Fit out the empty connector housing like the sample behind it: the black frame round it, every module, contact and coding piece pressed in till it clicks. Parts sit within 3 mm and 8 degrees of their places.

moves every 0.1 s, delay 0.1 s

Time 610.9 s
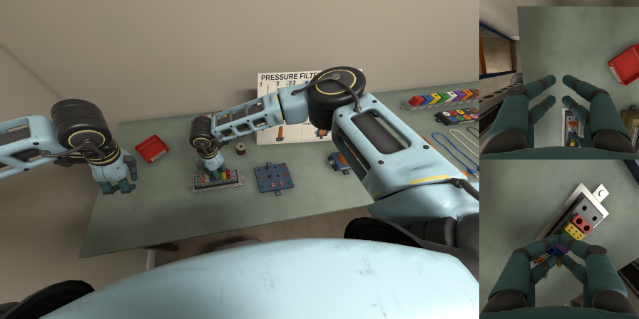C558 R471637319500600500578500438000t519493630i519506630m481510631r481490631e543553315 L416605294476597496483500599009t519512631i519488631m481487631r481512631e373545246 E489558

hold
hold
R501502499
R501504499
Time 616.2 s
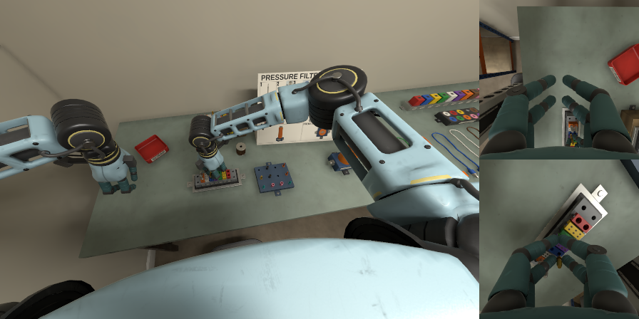C558 R471636319500600500578500438000t519493630i519506630m481512631r481488631e543553315 L416605294476597496483500599009t519512631i519488631m481487631r481512631e373545246 E489558

R501505499
R501504499
hold
hold
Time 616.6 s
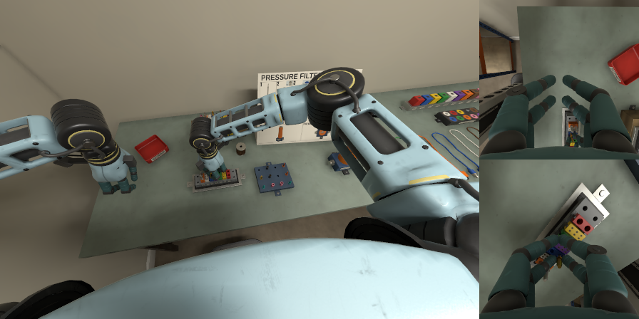C558 R471638319500600500578500438000t519493630i519506630m481512631r481488631e542553315 L416605294476597496483500599009t519512631i519488631m481487631r481512631e373545246 E489558

hold
hold
R501501499
hold
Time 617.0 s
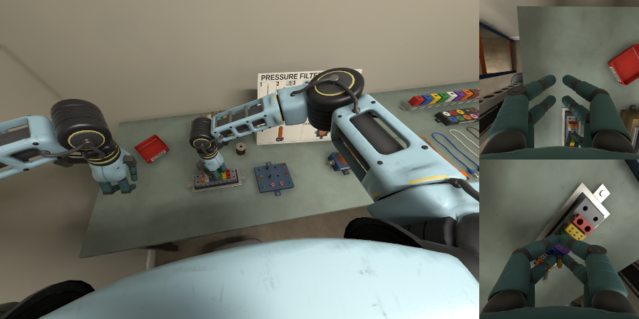C558 R471638319500600500578500438000t519493630i519506630m481512631r481488631e542553315 L416605294476597496483500599009t519512631i519488631m481487631r481512631e373545246 E489558

hold
hold
hold
R501501499
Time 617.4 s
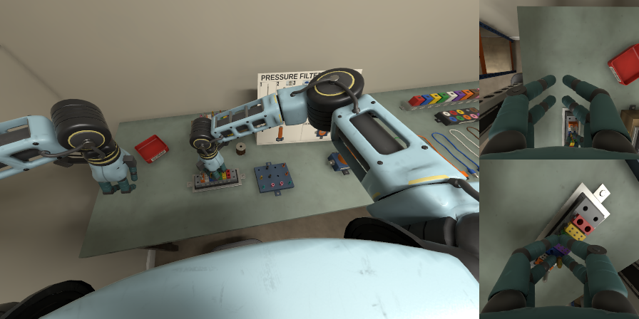C558 R471638319500600500578500438000t519493630i519506630m481512631r481488631e542554315 L416605294476597496483500599009t519512631i519488631m481487631r481512631e373545246 E489558

hold
hold
R501502499
hold
